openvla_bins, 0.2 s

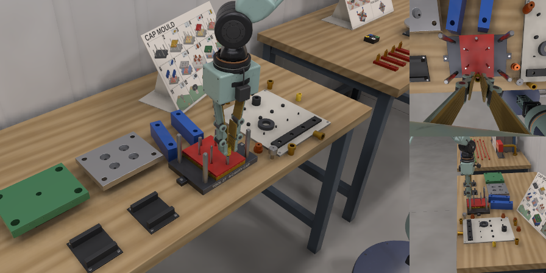R 64 21 1108, 0 80 59, 85 -31 42, 18. Camera 780, 0 -80 -60

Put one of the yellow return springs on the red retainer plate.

128 130 130 128 128 128 0
